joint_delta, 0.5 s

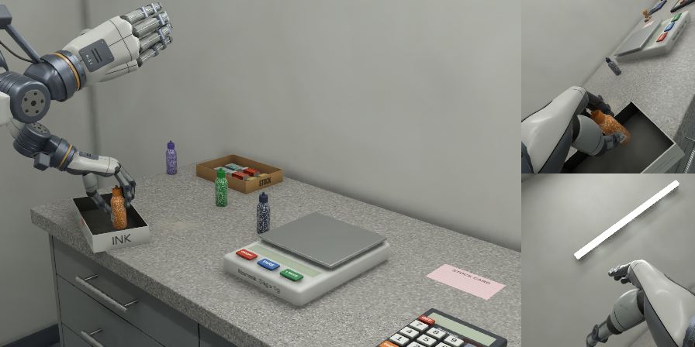R joints 20 66 -37 131 -110 -14 -115, 399 -54 485, 9 99 7, 90 -11 42, 96, tips 15 -12 123, 21 106 124, 4 106 125, -13 107 122, -28 104 102. L joints -29 52 -36 120 -46 -55 98, 298 237 75, 31 7 -95, -93 -21 -32, 25, tips 15 -27 124, 21 -67 125, 4 -67 125, -12 -62 122, -27 -64 109. Torso joints 824. Camera 604 -1064 595, 0 95 -32, 100 0 1

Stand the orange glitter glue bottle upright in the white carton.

R501499499499500500500500 L514472489446472527521485t501487497i499505499m501505499l500499500
